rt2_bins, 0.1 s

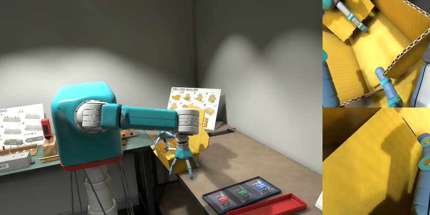R 415 -99 834, 1 0 -100, 100 5 1, 126, tips 0 -72 123, 80 0 119, 0 74 123, -73 0 123. L 412 111 873, 4 -79 -62, -100 -6 0, 126, tips 0 93 111, 99 0 106, 0 -92 111, -7 0 123. Base. Camera 27 -1158 1461, 26 93 -26, 95 -29 -8

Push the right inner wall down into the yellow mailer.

0 128 128 128 128 128 128 0 128 128 128 128 128 128 128 128 128 128 128 128 128 128 128 128 128 128 0 128 127 129 128 128 128 128 129 129 128 128 128 128 128 128
